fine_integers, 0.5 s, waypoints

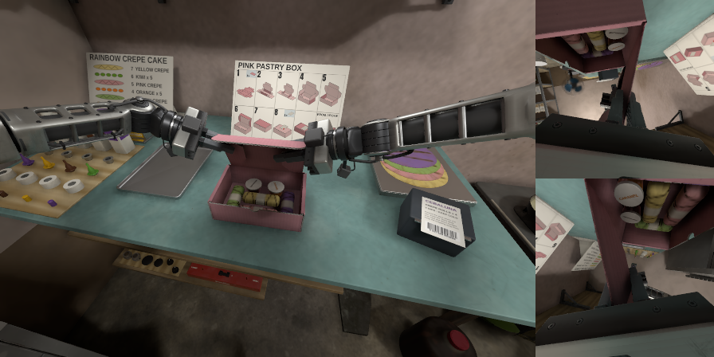R 529 61 161, 16 91 -38, -92 0 -38, 19. L 531 188 163, 18 -90 -39, 92 1 40, 8. Base. Camera 123 15 439, 74 14 -66, 18 -98 0
52879,6108,16110,-15950,12386,6233,1932,53141,18780,16342,15928,12422,-6004,801,0,0,0

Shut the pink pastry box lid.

52902,6111,16083,-15944,12438,6183,1902,53053,22637,16278,15901,12435,-5991,501,0,-2,0
